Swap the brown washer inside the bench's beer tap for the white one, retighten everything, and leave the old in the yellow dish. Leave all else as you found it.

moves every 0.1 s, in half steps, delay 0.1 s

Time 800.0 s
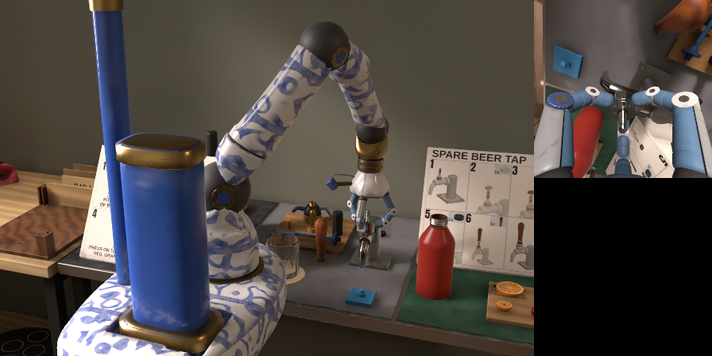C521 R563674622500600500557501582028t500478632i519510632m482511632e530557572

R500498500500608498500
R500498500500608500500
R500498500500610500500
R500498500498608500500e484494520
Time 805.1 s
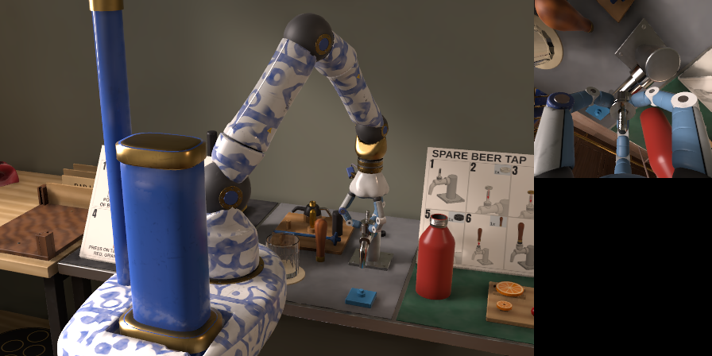C521 R563674622500600500598500478027t500478631i519510632m482511632e522554581

R498498500500548500500
R498498500500548500500
R498498500500548500500
R498498500500548500500
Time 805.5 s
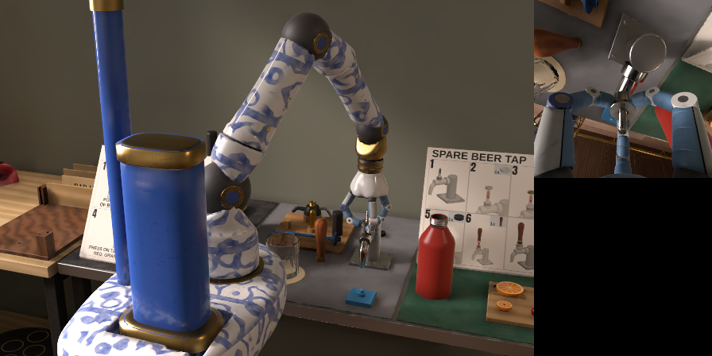C521 R563674622500600500584500446027t500478631i519510632m482511632e521554582

R498496500500546500500
R498496500500548500500
R498498500500548500500
R498498500500548500500
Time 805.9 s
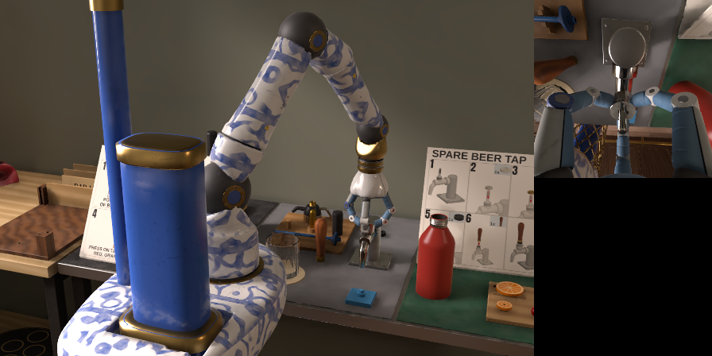C521 R563674622499600500561501421027t500478631i519510632m482511632e520554584

R498496500498548498500
R498496500498548498500
R500496500500548500500
R500498500500548500500
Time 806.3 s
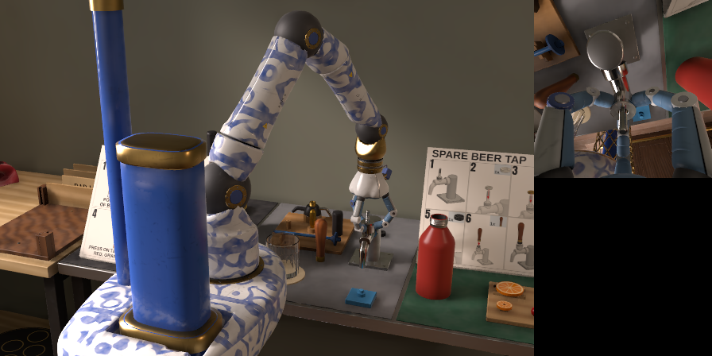C521 R563674622500600500535500406027t500478631i519510632m482511632e518554586

R500498500500548500500i483493489
R500498500500548500500e495500503
R500498500500546500500
R500498500500548500500
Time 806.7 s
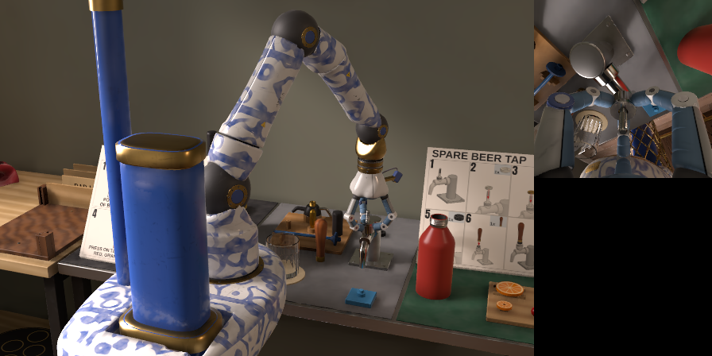C521 R563674622500600500497500400027t500478632i520510632m482512632e517554588

R500498500500548500500i483495490m514489489
R500498500500548500500
R500498500498546500500
R500498500498536500500i480497489m513486489
